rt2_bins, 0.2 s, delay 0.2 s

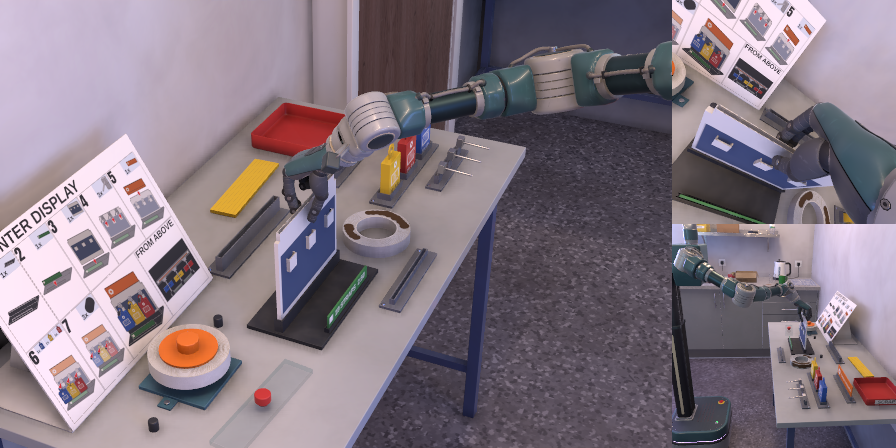R 690 -64 958, 4 -1 -100, 100 -5 4, 4, tips 14 35 125, 24 54 126, 6 55 125, -10 43 56, -22 42 51. Base. Camera 50 1245 1893, 34 -76 -55, -91 -41 0

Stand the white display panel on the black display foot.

0 128 128 128 128 128 128 215 129 124 128 128 133 128 128 132 128 128 127 129 128 128 128 128 128 128
